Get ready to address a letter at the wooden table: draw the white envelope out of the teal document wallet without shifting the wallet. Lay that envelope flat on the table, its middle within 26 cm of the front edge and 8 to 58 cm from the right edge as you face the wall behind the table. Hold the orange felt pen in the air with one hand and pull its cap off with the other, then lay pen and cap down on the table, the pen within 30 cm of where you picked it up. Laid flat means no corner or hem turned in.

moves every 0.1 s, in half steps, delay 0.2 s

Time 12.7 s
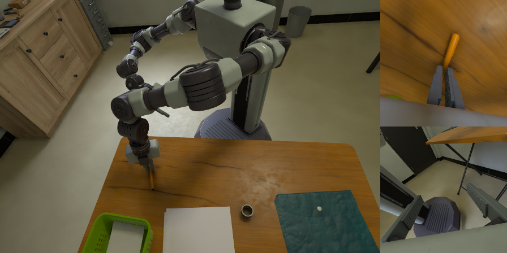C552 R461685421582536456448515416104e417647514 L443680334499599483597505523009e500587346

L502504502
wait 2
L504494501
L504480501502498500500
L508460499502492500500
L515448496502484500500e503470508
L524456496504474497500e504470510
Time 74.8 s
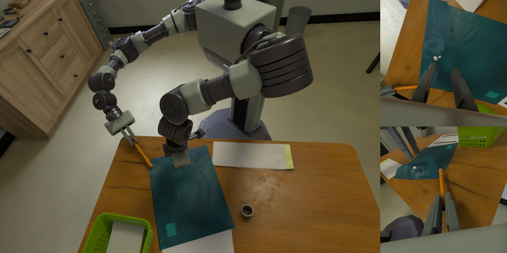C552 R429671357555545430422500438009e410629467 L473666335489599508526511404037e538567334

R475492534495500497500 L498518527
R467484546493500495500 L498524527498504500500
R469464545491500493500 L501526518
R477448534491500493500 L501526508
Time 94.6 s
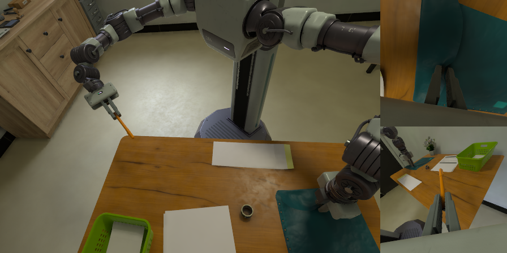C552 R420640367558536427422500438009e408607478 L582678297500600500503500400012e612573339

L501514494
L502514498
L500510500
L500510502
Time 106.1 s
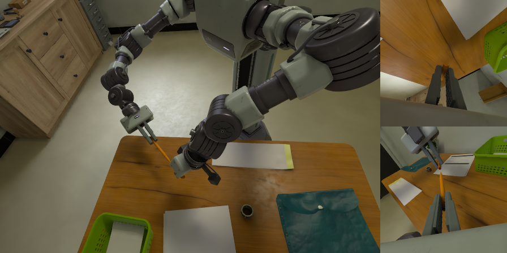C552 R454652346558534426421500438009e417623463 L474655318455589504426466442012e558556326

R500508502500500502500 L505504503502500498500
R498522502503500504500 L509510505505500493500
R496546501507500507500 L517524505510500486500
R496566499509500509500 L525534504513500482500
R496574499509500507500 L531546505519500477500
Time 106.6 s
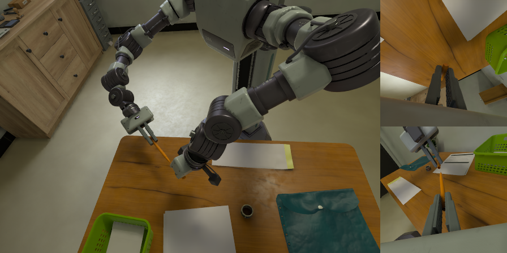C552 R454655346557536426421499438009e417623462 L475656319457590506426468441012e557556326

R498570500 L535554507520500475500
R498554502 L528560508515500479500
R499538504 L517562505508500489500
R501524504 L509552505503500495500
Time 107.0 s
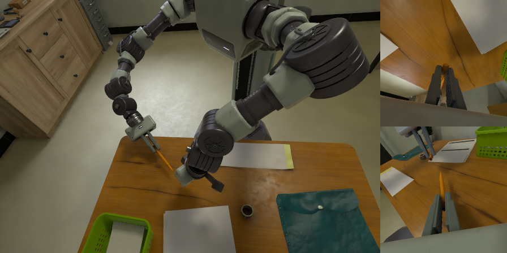C552 R453669345556542429422500438009e419626459 L480666319471594517422488438012e550559325

R502516502 L504538501
R500508502 L500524502
L500516502
L498506502
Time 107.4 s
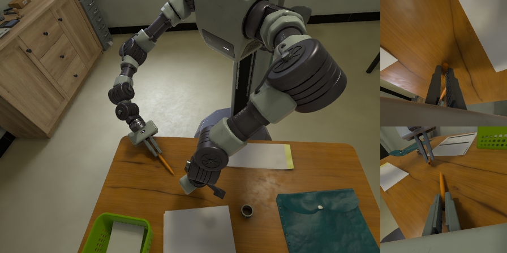C552 R453676345556542429421500438009e421628458 L483677320477595521422495438012e545566324

hold
L500498502
hold
hold
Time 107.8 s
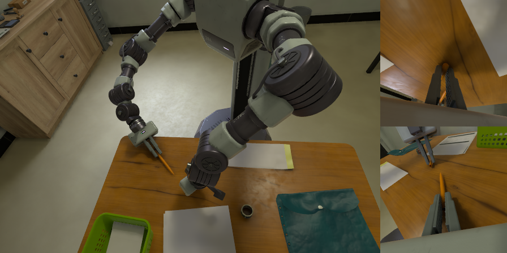C552 R453676345556542429421500438009e421628458 L483680320477595521422494438012e544568324

R500496502500500500512 L500496502500500500510
R500496502500500500519 L500494502500500500516
hold
R503496504500500500521 L501492504500500500518
R503488504 L501486504
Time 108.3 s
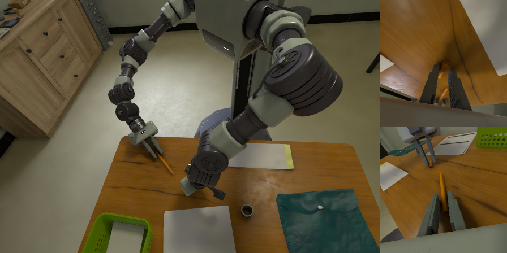C552 R453676345556542429421500438023e421628458 L483679319477595521422494438026e544568324

R501480504 L500480502500500500528
R499470504 L502470502498500500500
R497462507500500500520 L507460503496500503500e509472507
R489456518 L515452504493500507500
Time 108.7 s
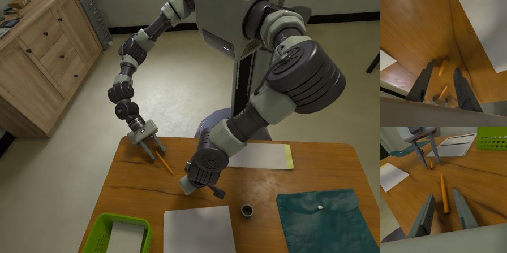C552 R453673345556542429421500438040e421628458 L483676319476595521422494438049e545566324

R479456532 L525446504490500514500
R467452546 L535438505485500519500
R464448552 L541432504483500521500
R463452550 L537434504483500521500
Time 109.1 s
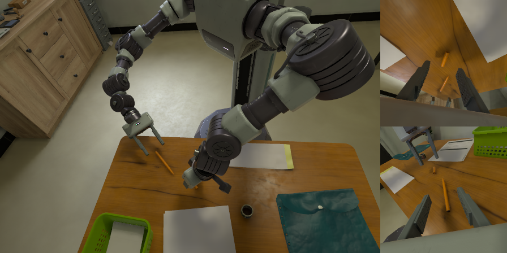C552 R450665350556543429421500438060e417624462 L486667320470594516422485439060e553559325

R470460543 L531446503486500516500
R478472528 L521466503492500511500
R485484519 L511478502495500507500
R495492509 L505490503
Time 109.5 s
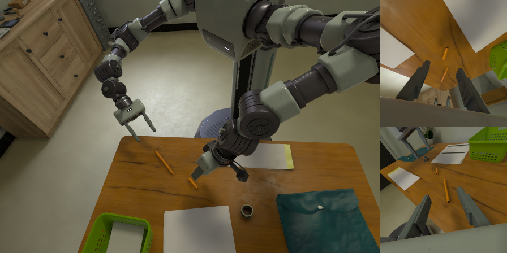C552 R443656359555542428421500439060e412619472 L493655320457590505426468441060e575556328

L502496502498500500500
L501498504
hold
hold
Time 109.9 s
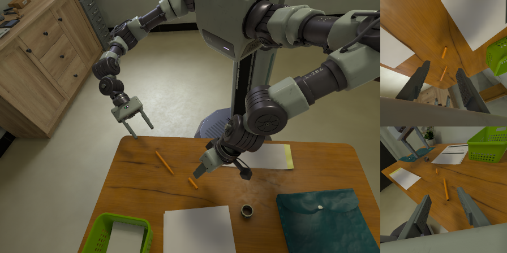C552 R441655360556542429421500438060e411617474 L494653320455589504426466442060e579556329

hold
hold
hold
hold
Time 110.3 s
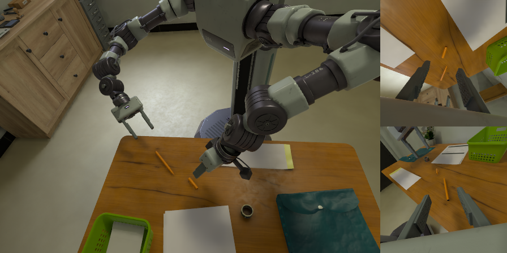C552 R442655360556542429421500438060e411617474 L494653320455589504426466442060e579556329

hold
hold
hold
hold
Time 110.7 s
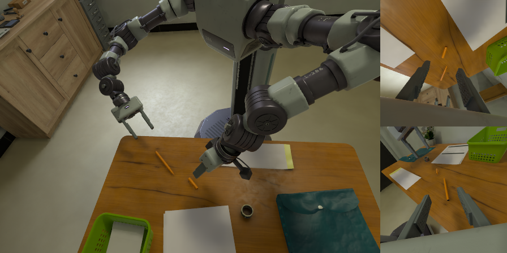C552 R442655360556542429421500438060e411617474 L494653320455589504426466442060e579556329

done
